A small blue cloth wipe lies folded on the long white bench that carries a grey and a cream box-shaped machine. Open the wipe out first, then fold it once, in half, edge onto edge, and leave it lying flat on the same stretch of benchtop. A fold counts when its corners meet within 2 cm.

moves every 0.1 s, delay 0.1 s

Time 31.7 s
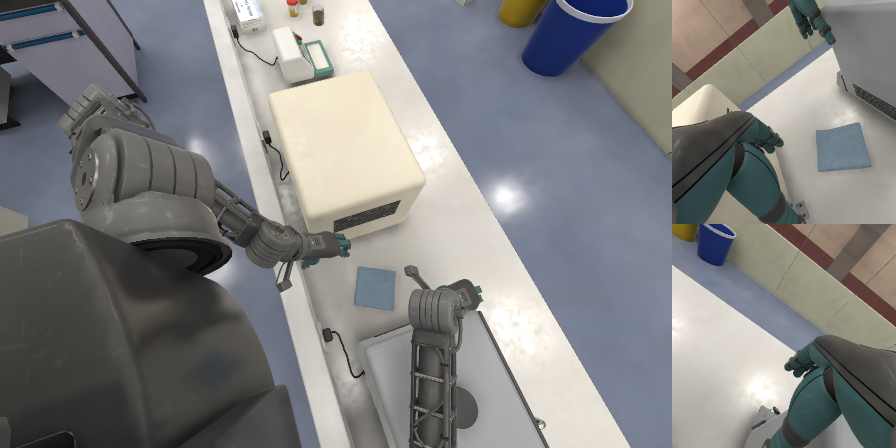C569 R564678269499600501595500532096t515488623i521606624m504606625r487607622e530637169 L491684294500600501405500469096t515512623i521394624m504394625r487393622e397602334

hold
R500497500 L500497500
R500490500e500491500 L500490500e500491500
R500482500e500482500 L500482500e500482500
R500476500e500477500 L500477500e500477500
R500476500e500478500 L500476500e500477501
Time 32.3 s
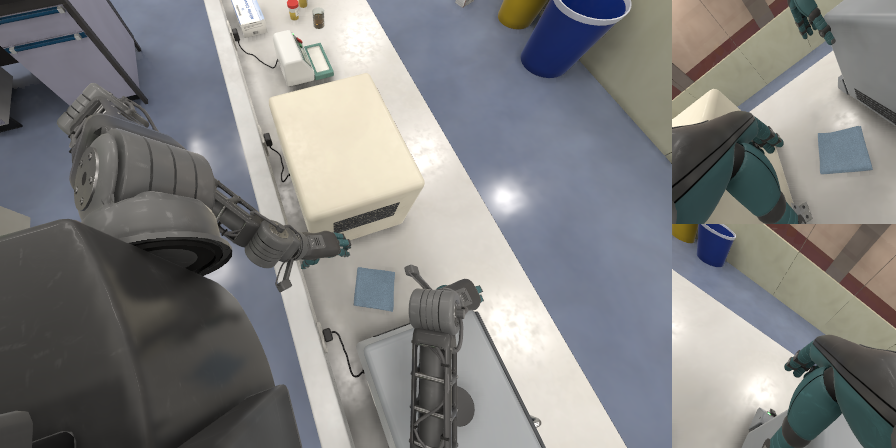C569 R563675271500600501595500532096t515488623i521606624m504606625r487607622e530637172 L491681296500600501405500468096t515512623i521394624m504394625r487393622e396601336

R500477500e500479500 L500477500e500478501
R500483500e500480500 L500482500e500481499
R500491500e499485500 L500491500e500488498
hold
hold
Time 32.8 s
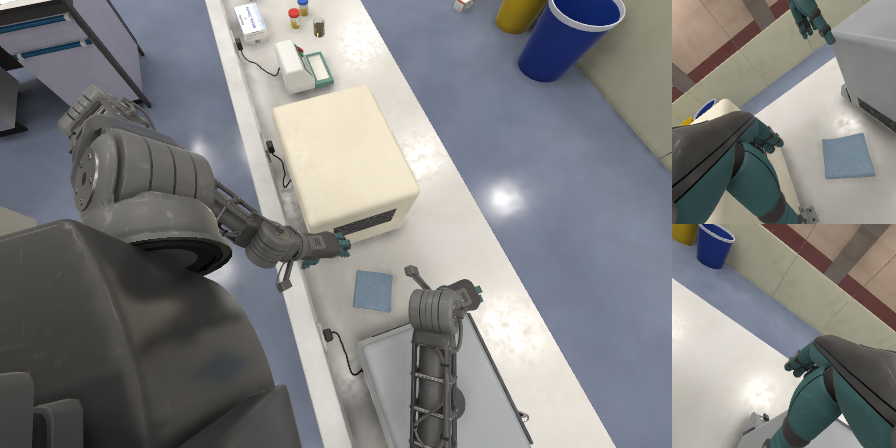C569 R570679277500600500594500533096t515488623i521606624m504606625r487607622e537639178 L497685302500600501405500468096t515512623i521394624m504394625r487393622e403603341

hold
hold
R497497495 L510496501
R492495489 L522491502
R489493482 L534486503
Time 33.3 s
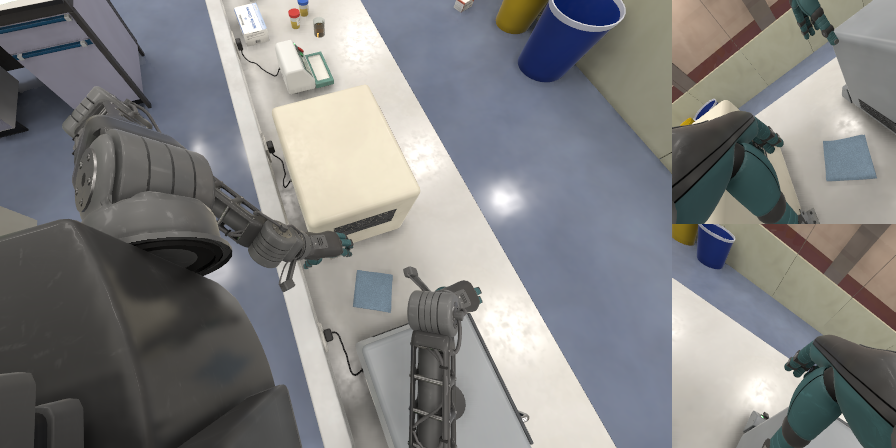C569 R569679276499600501594500533096t515488623i521606624m504606625r487607622e536639177 L500684302500600501405500468096t515512623i521394624m504394625r487393622e403605341

R486491479 L540484504
R486491479 L541483504
R487492481 L538485504
R489494484 L531488504
R492495488 L522491502
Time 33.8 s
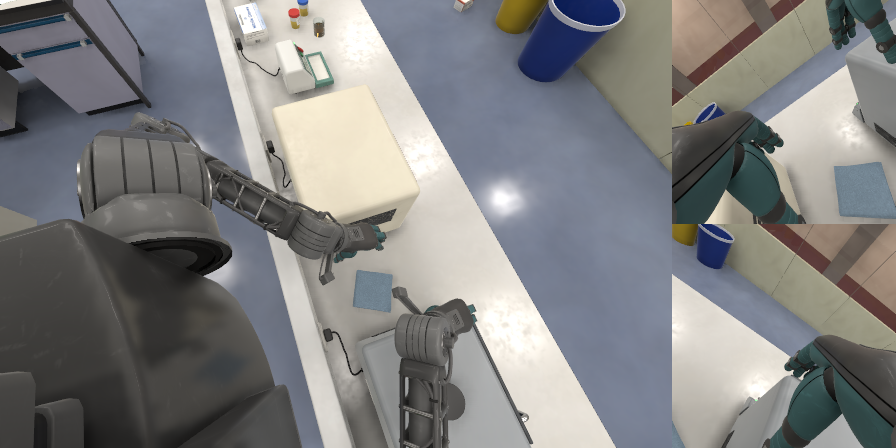C569 R562674265500600501594500533096t515488623i521606624m504606625r487607622e534641167 L520676304500600501405500468096t515512623i521394624m504394625r487393622e416618340

R495497494 L511495501
L504498501
hold
L500500500
hold
B502500504
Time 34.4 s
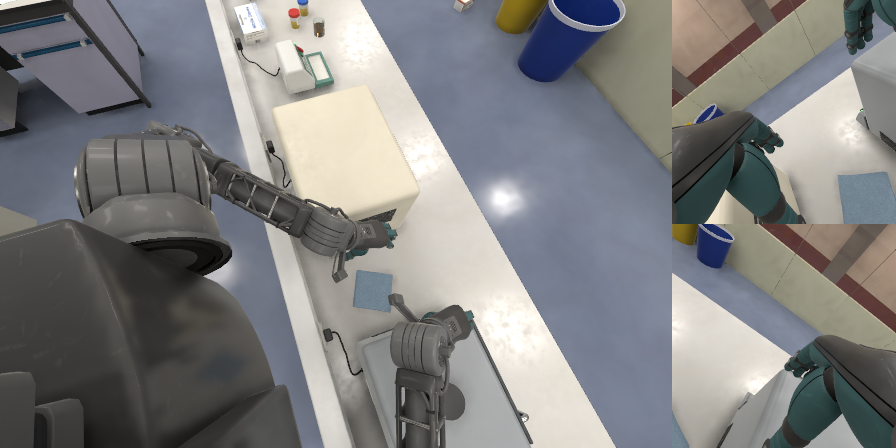C569 R560673263500600500594500533096t515488623i521606624m504606625r487607622e533641164 L525674305500600501405500468096t515512623i521394624m504394625r487393622e420622340

B505500510
B508500517
B512500524
B516499532
B520499539
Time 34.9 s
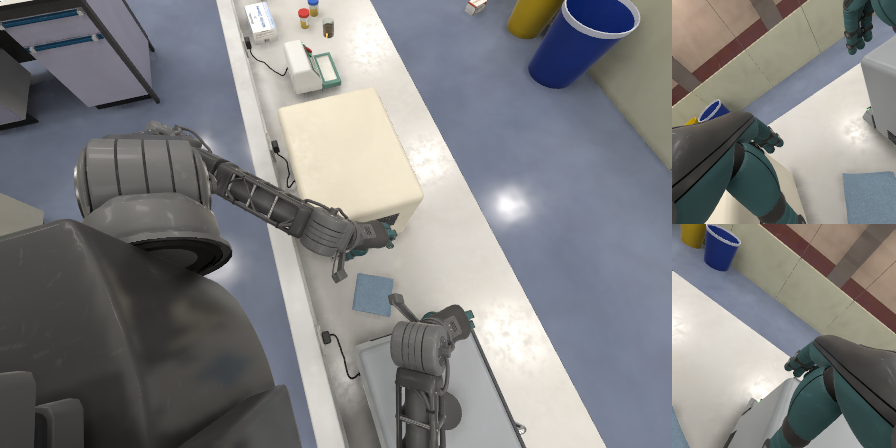C569 R558672258499600500594500533096t515488623i521606624m504606625r487607622e532639159 L522673300500600501406500467096t515512623i521394624m504394625r487393622e418621334

B524499545
B527497551
B531495557
B535494562
B538492566
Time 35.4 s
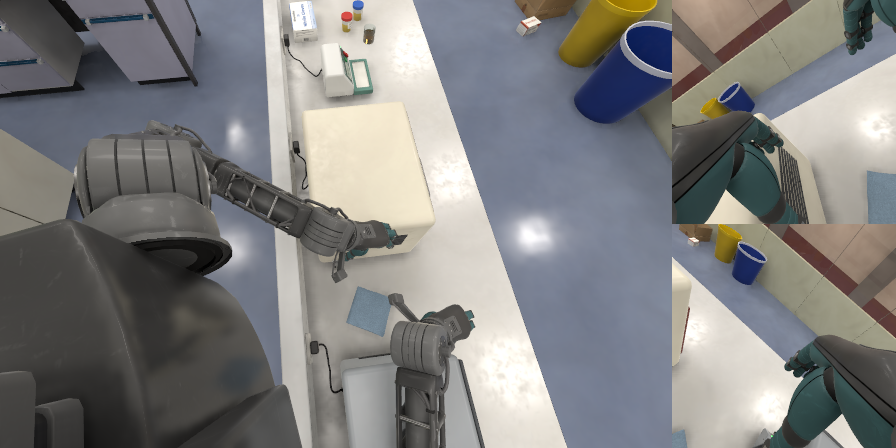C569 R560668262500600500594500535096t515488623i521606624m504606625r487607622e535636162 L523669303500600500406500465096t515512623i521394624m504394625r487393622e418617335

B540488570
B543485575
B545483578
B546479581
B546475582
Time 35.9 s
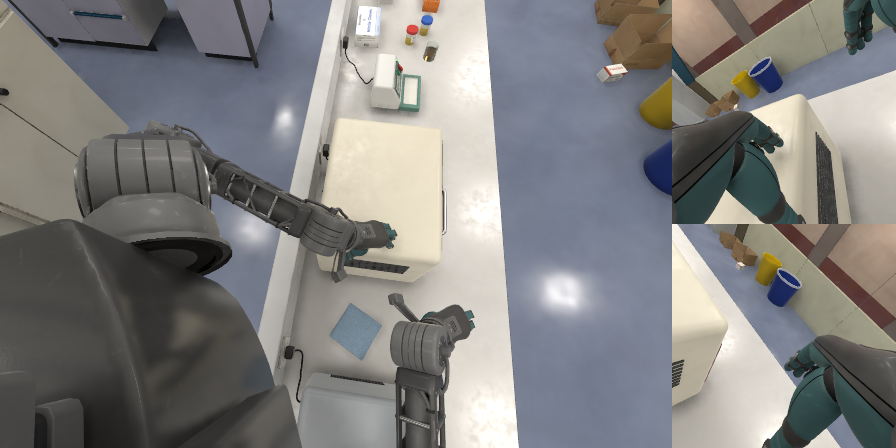C568 R559671261500600500593500536096t515488623i521606624m504606625r487607622e534638161 L522672302500600501406500465096t515512623i521394624m504394625r487393622e417620334

B546471584
B545468585
B543465585
B539463584
B536462582
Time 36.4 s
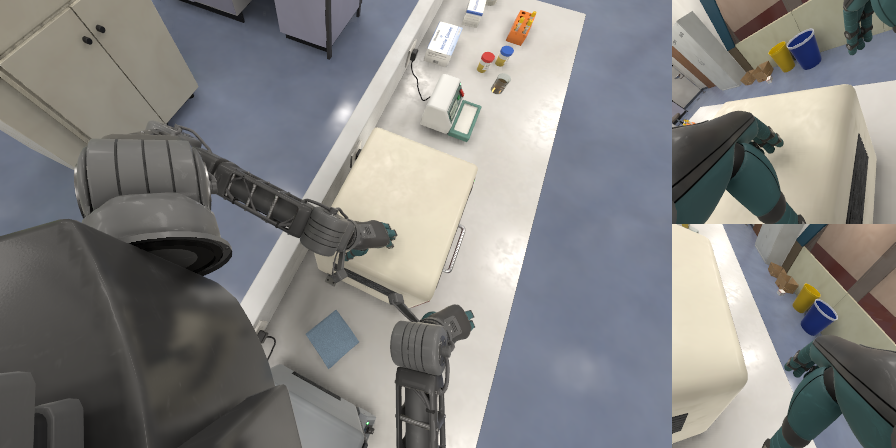C568 R557673263500600500594500535096t515488623i521606624m504606625r487607622e532640163 L520674304500600501406500465096t515512623i521394624m504394625r487393622e415622336

B533461581
B529460579
B525461576
B521462572
B517464568
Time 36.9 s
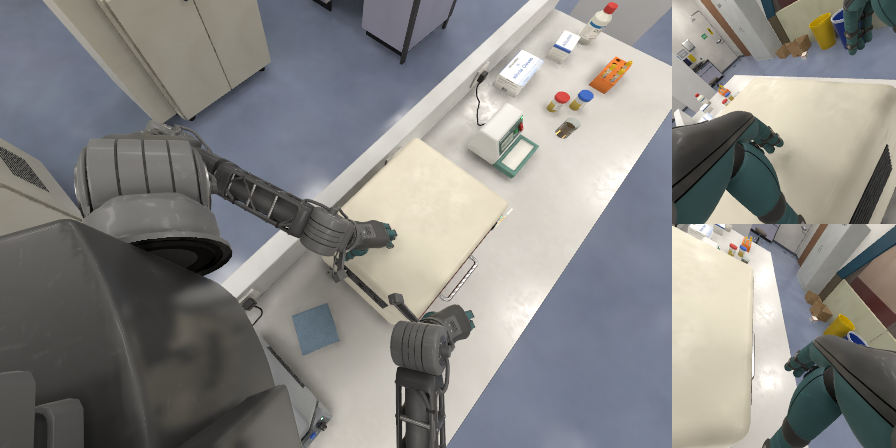C569 R554670258500600500594500535096t515488623i521606624m504606625r487607622e529637159 L517671299500600500406500465096t515512623i521394624m504394625r487393622e412619331

B515467563
B512470558
B508472553
B506476547
B505480540
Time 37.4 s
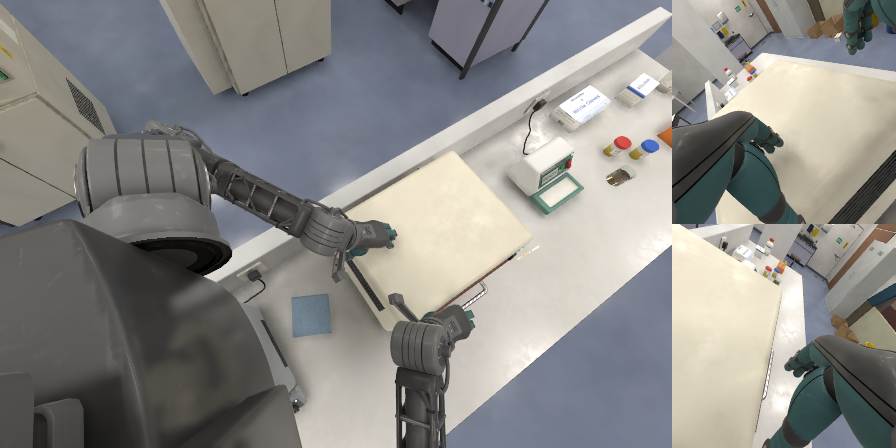C569 R559671259500600500594500534096t515488623i521606624m504606625r487607622e532638160 L523672300500600501406500467096t515512623i521394624m504394625r487393622e418620334

B503483533
B502486527
B501490520
B501494513
hold
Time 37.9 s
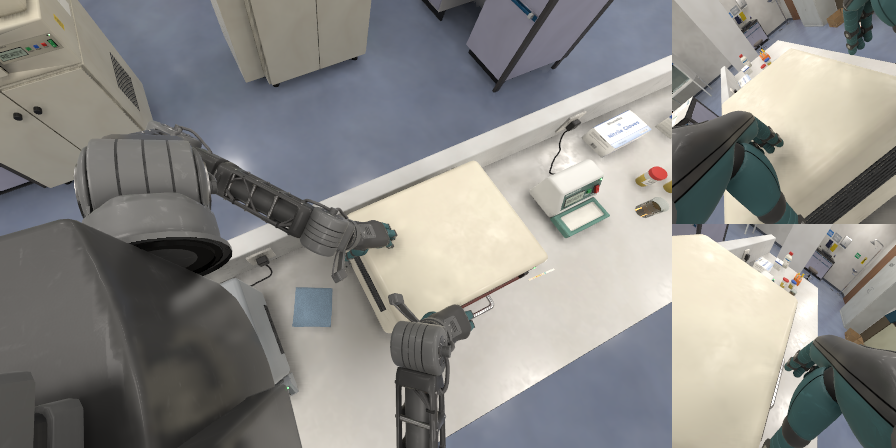C569 R554672258500600500594500533096t515488623i521606624m504606625r487607622e526639159 L518673300500600501405500468096t515512623i521394624m504394625r487393622e413621335

hold
hold
hold
hold
hold
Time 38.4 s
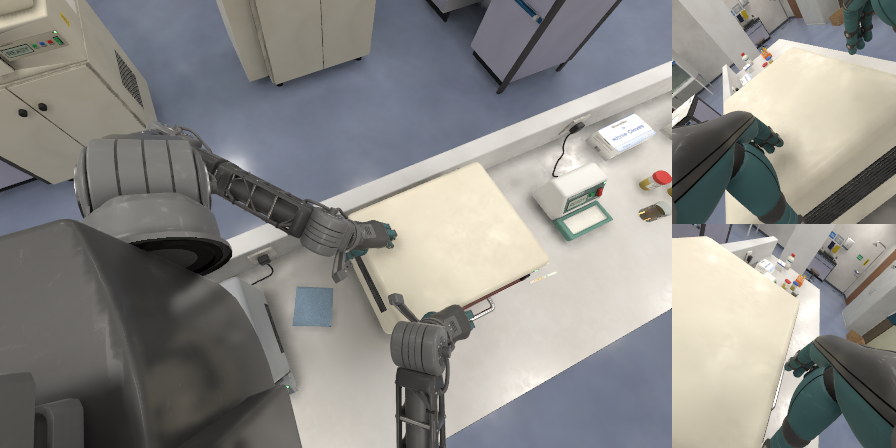C569 R554672258500600500595500532096t515488623i521606624m504606625r487607622e526639159 L518673300500600501405500468096t515512623i521394624m504394625r487393622e414621336

R497503492501497500500t500510501i500490501m500489500r500489500 L500499500500503500500t500490501i500510501m500511500r500511500
R494506482501493500500t500512501i500488501m500488500r500488500 L500497500500507500500t500489501i500512501m500512500r500512500
R491511473501488499500t500513501i500487501m500488500r500489500 L499496499500511500500t500487501i500513501m500512500r500512500
R489515470502485499500t500512500i500489500m500488500r500488500 L499495500500514500500t500488500i500511500m500512500r500512500
R486518469503484500500t500512500i500489500m500488500r500488500 L497496498500516500500t500488500i500511500m500512500r500512500
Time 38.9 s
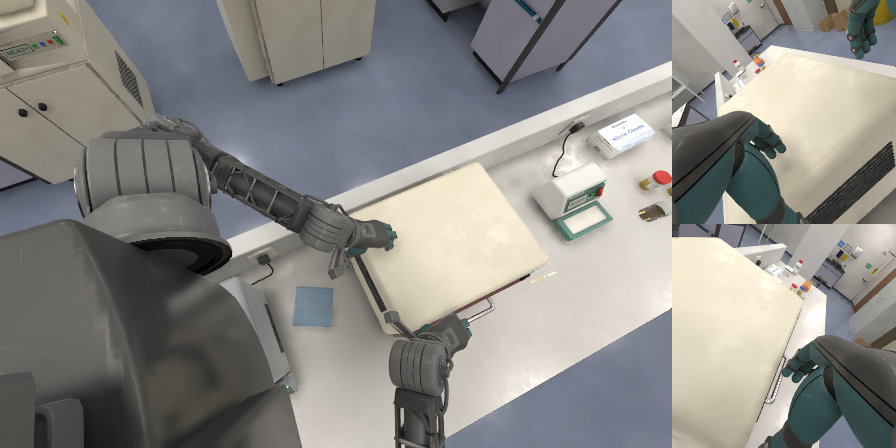C569 R551674251500600502591499542079t515500624i521593626m504595625r488595622e525638149 L518672300500600501403500477080t515501624i521407626m504405625r488405622e415617339

R484520471503484500500t500512500i500490500m500488500r500488500 L496496498500518500500t500488500i500510500m500512500r500512500
R483523473503484500500t500503500i500499500m500499500r500495500 L494497497500518500500t500489500i500511500m500512500r500512500
R483526476503484499500t501515498i500493499m500496499r500495500 L493497497500518500500t500490500i500512500m500512500r500512500
R482527478503484499500t500503500i500496500m500496500 L492499496499518500500t500491500i500512500m500511500r500511500
R482528482503484500500t500502500e499484478 L491500496500518500500t500491500i500506500m500505500r500505500
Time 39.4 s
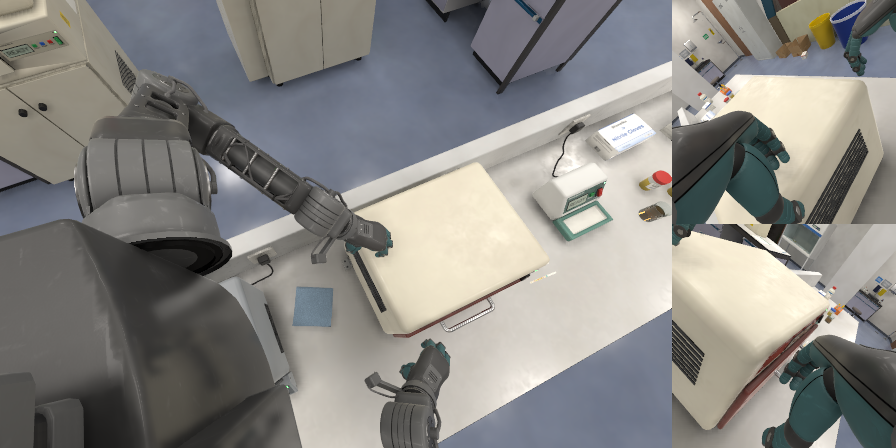C569 R543686237500600507574495567053t515514624i521582626m504583625r488581622e522628126 L515670299500600501400500510044t515483625i521424626m504425625r488424622e417604351

R481530485502484500500t500507500i500494500m500497500e500487484 L489501495500518500500t500497500i500504500m500504500r500504500
R481531487502484499500t500498500i500499500m500499500e499492490 L488501494500518500500t500497500
R480532490503484500500i500501500 L487503493500518501500t500496499i500504499m500503499
R481533492503484500500 L487504492499518501500t500499500i500501500m500501500
R481532496503484499500t500498500 L486505493499517500500t500499500i500499500
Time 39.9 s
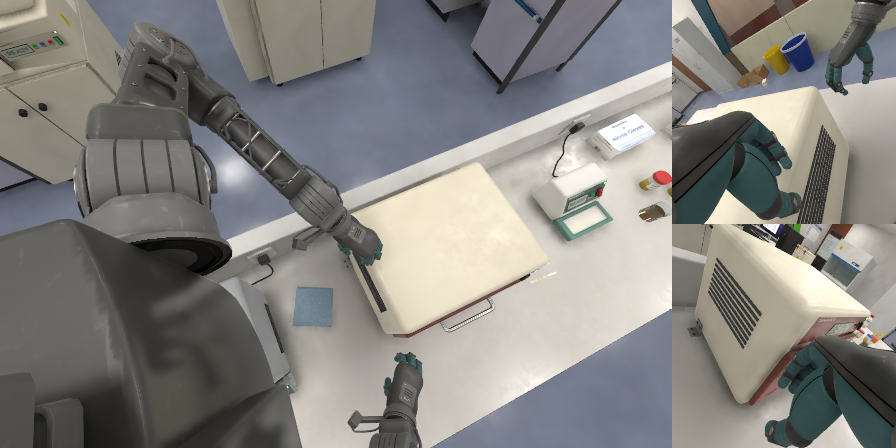C569 R532702229498599512551491585044t515518624i521576626m504578625r488579622e521623118 L510671296500600501409499542028t515475624i521433626m504432625r488432622e422590359

R480533500503484499500 L485506493500517500500m500499500
R480533502503484500500 L484507491500518500500i500499500
R481532503502483500500 L484508491500518500500
R481532508502483500500 L483509491500518500500
R483531510503483499500 L483510490499518500500
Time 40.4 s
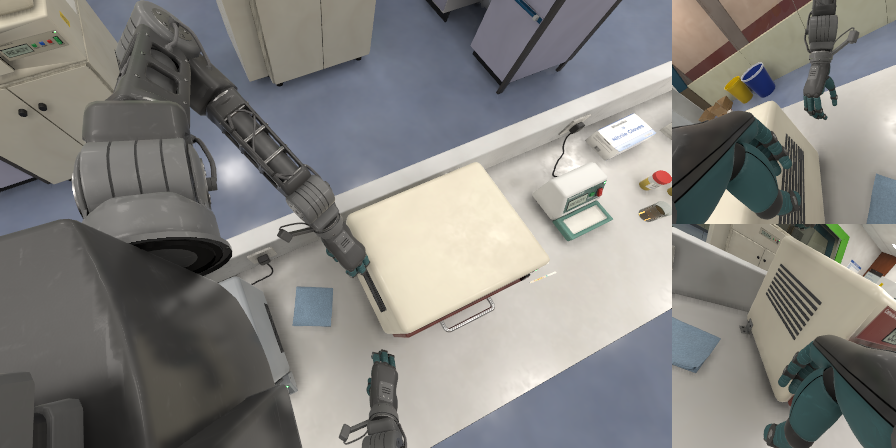C569 R522720229495599516523485596047t515516624i521578626m504578625r488579622e522626122 L501674291500600501428500569028t515474624i521432626m504432625r488432622e425585361

R484528512503484499500 L483511490499518500500
R486525513502486500500 L482512490500518500500
R490518512501490500500 L482513491500519500500
R494511508501493500500 L482514490500519500500
R496505503 L482516489500518500500
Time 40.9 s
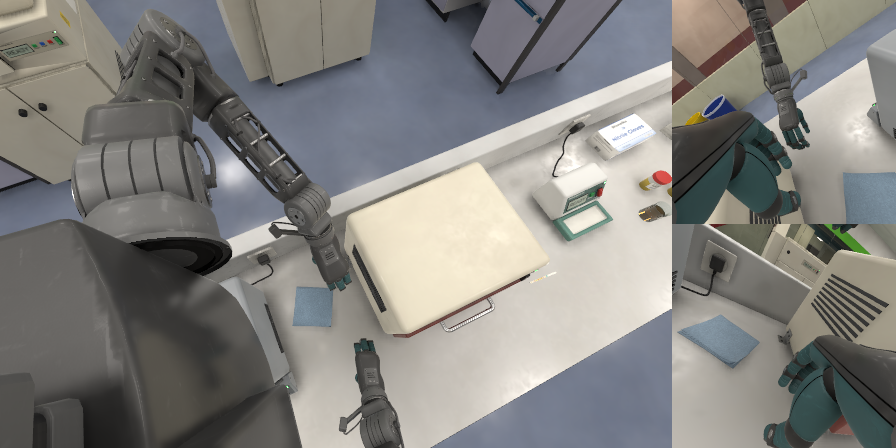C569 R514734235492598519497481598047t515516624i521578626m504578625r488579622e528631137 L492680286500600500455500589028t515474624i521432626m504432625r488432622e425588360

L482517489500518500500
L482518490500518500500
R500500500 L482518490500518500500
L483520491500518500500
L483521491500518500500
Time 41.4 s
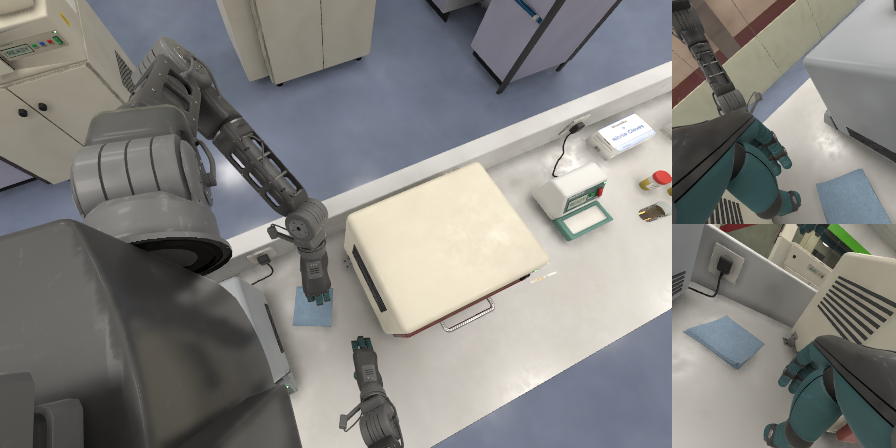C569 R513735236491598519494480598047t515516624i521578626m504578625r488579622e529632139 L482690281500600500488500599028t515474624i521432626m504432625r488432622e425597357

L483522491500518500500
L484523491501518500500
L485524491501518500500
L486525491500518500500
L486527492500518500500
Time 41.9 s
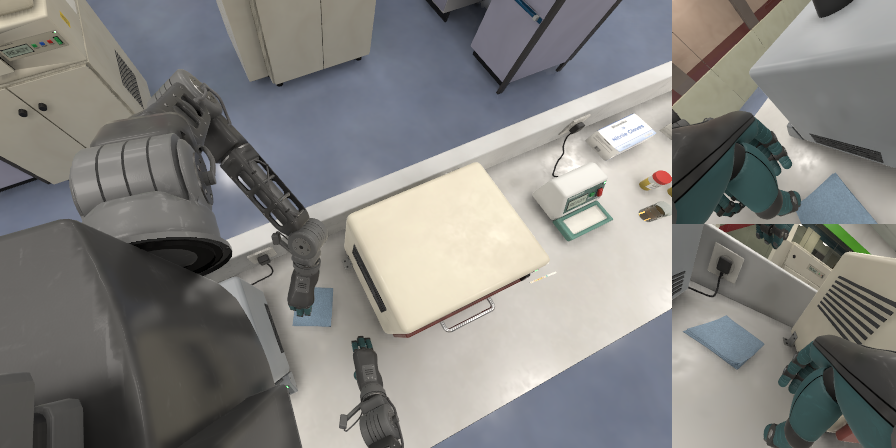C569 R513735236491598519494480598047t515516624i521578626m504578625r488579622e529632139 L473702276500600500521500598028t515474624i521432626m504432625r488432622e426609352

L487528492500518500500
L488529492500518501500
L489530494500518500500
L490531494500518500500
L491531495501517500500
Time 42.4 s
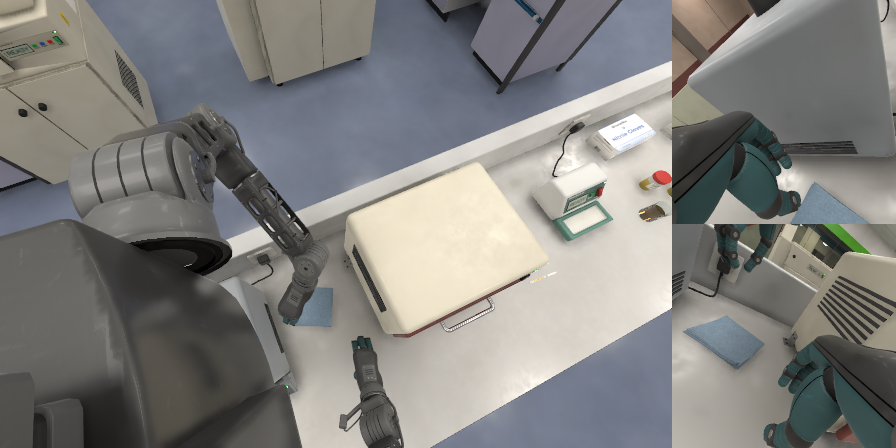C569 R513735236491598519494480598047t515516624i521578626m504578625r488579622e529632139 L466717272500600500553500585028t515474624i521432626m504432625r488432622e431621344

L494528495500515500500
L495524497500512500500
L496517498500509500500
L498511498500506500500
L500505499
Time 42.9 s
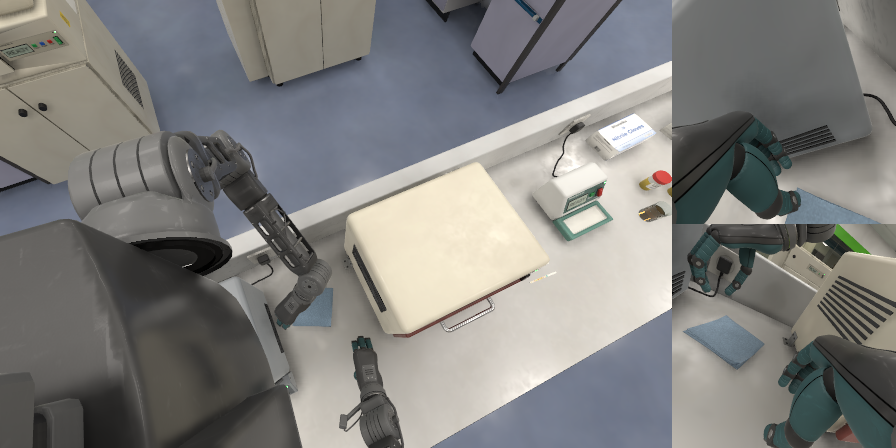C569 R513735236491598519494480598047t515516624i521578626m504578625r488579622e529632139 L463731270500600500573500569028t515474624i521432626m504432625r488432622e436630336

hold
hold
hold
L501505494
L503510488
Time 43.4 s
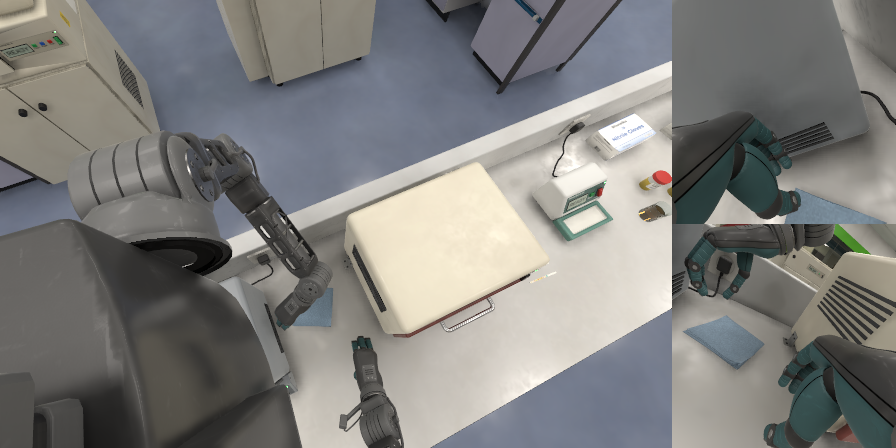C569 R513735236491598519494480598047t515516624i521578626m504578625r488579622e529632139 L463733269500600500574500567028t515474624i521432626m504432625r488432622e437631335

L505515481500501500500
L506518478
L507521473
L507524470
L507524473
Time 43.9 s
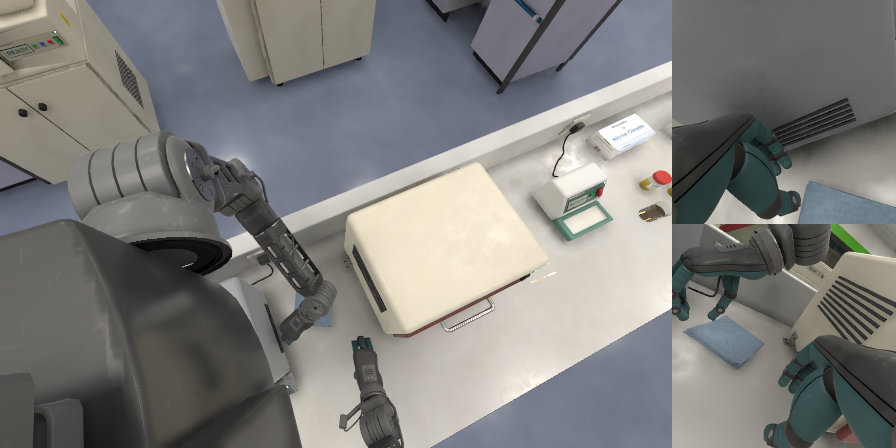C569 R513735236491598519494480598047t515516624i521578626m504578625r488579622e529632139 L466743258500600500575500566028t515474624i521432626m504432625r488432622e441638325

L505523480
L503521490
L502518496
L501513499
L500508500
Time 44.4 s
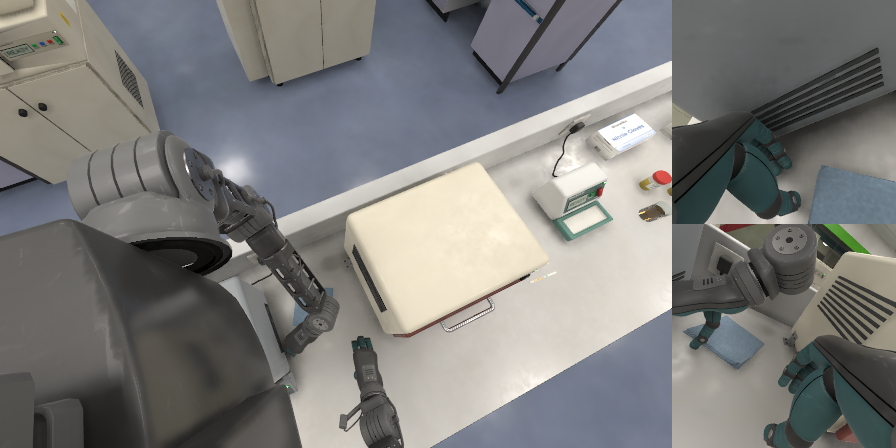C569 R513735236491598519494480598047t515516624i521578626m504578625r488579622e529632139 L468753250499600500575500566027t516474624i521432625m504432625r488432622e447644312

L499508501
hold
Lt498500500
hold
L499506501
L499500501
L499492503t499495500i500503500m500501500
L498488510499501501500t501490498i500506499m500503500
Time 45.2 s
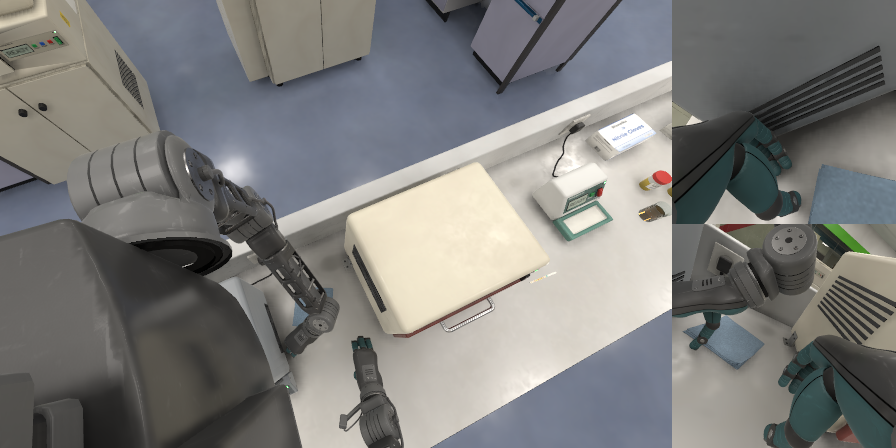C569 R513735236491598519494480598047t515516624i521578626m504578625r488579622e529632139 L468753250500600500575500566028t515475624i521432625m504432625r488432622e447644312

L496490518498501502500t500501500i500499500m500500501
L495495525497500503500i500497500m500499500
L494499527497500503500
L495504522498500502500
L496508515499500502500
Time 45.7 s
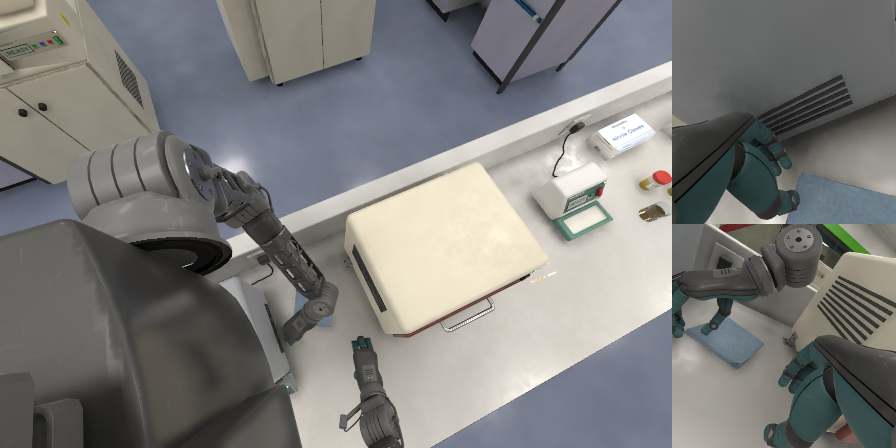C569 R513735236491598519494480598047t515516624i521578626m504578625r488579622e529632139 L465750260496600497575505566026t515474624i521432625m504432625r488432622e445641320

L498508507
L500506502
hold
hold
hold
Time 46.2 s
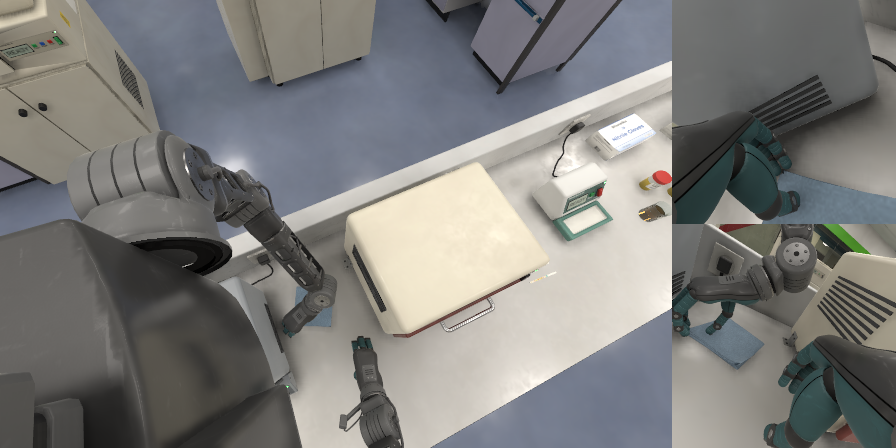C569 R513735236491598519494480598047t515516624i521578626m504578625r488579622e529632139 L464753264495600496575507566027t515474624i521432625m504432625r488432622e445641320

Li500507500m500507500
Lt501501501i501507501m500509500
Li501507500m500510499
Li500510498m500511497
Li499511497m500510497
Li499509498
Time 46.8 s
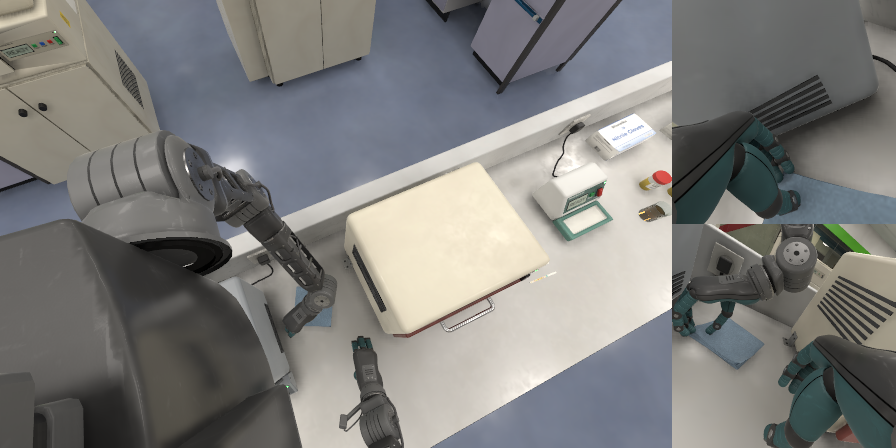C569 R513735236491598519494480598047t515516624i521578626m504578625r488579622e529632139 L464752264495600496575507566017t515474625i522441625m504443624r488432622e445641320

hold
hold
Lt500501500
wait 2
Lt500493500i500499502m500499503r500505500
L500500500
Lt500493500i500501502m500501503r500505500
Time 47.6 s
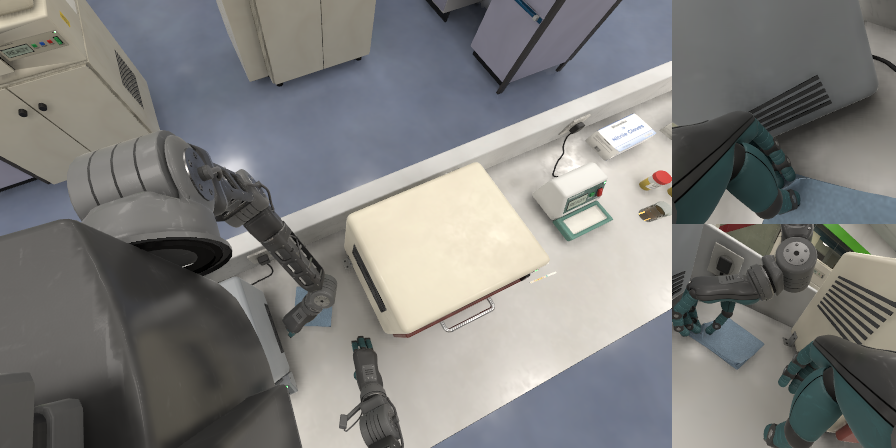C569 R513735236491598519494480598047t515516624i521578626m504578625r488579622e529632139 L464753264495600496575507566008t515473624i521449624m504450623r488433622e445641320

L499500500t500493500i500504500m500504501r500505500
Lt500494500i500505499r500505500
Lt500494500r500505500
Lt500492499m500502499r500506500
Lt501493498m500503499r500511500
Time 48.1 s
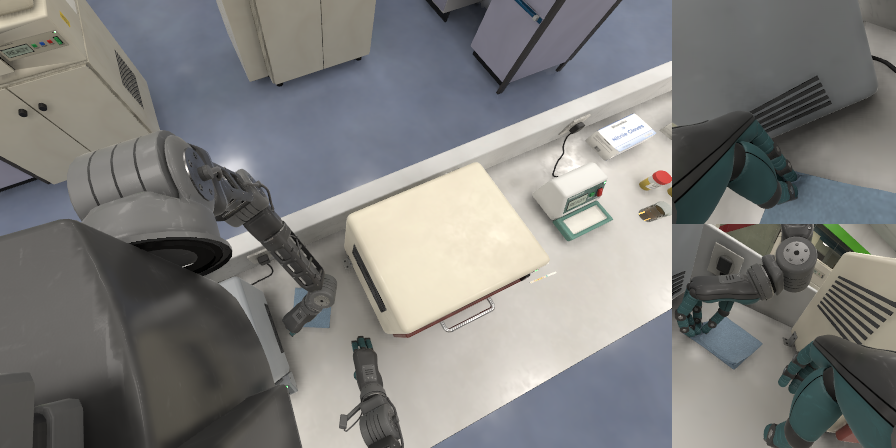C569 R513735236491598519494480598047t515516624i521578626m504578625r488579622e529632139 L464752264495600496575507566000t515466625i521451625m504451626r488441622e445641320

Lt501486496i499507498m500505498r500510500
Lt502480493i499511496m501507497
Lt502479492i499512495
Li498512495m501506496
hold
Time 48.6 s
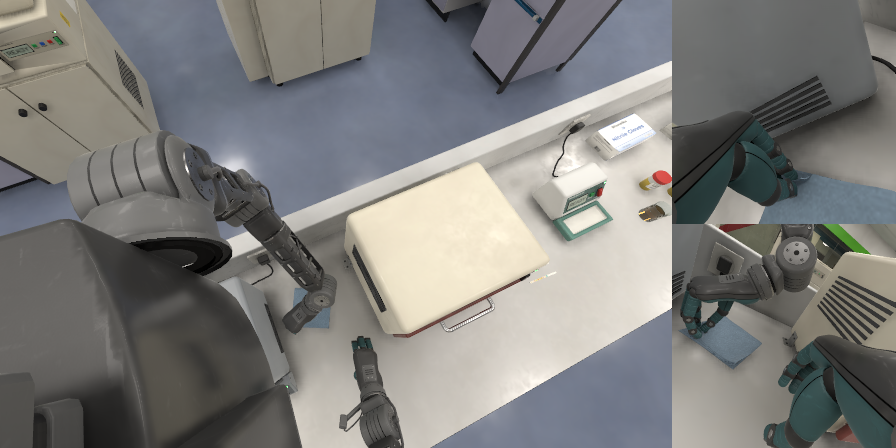C569 R513735236491598519494480598047t515516624i521578626m504578625r488579622e529632139 L464752264495600496575507566000t515463625i523451625m504452626r487453622e445641320

L500499500
L501495500
L501490501
L502483503
L503477503
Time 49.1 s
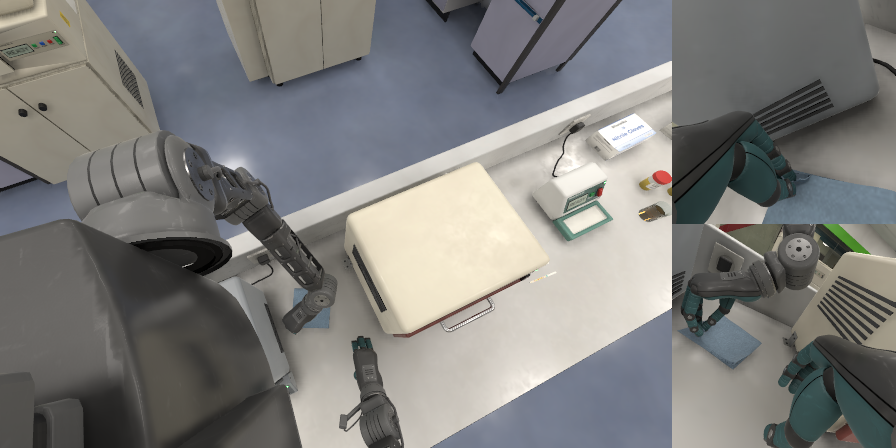C569 R513735236491598519494480598047t515516624i521578626m504578625r488579622e529632139 L464750264495600496575507566000t514462625i520451625m504452626r488453622e444640321

L503479503
L502485502
L501492500
hold
hold
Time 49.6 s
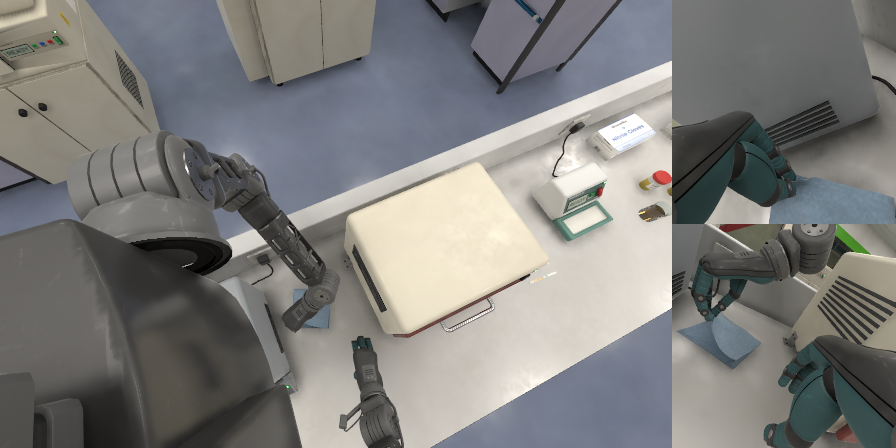C569 R513735236491598519494480598047t515516624i521578626m504578625r488579622e529632139 L466741265495600496575507566000t514462625i520451625m504452626r488453622e442637327

hold
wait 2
L502497501500496500500
L503492502500491500500
L504488503500487500500
L505485504501484500500
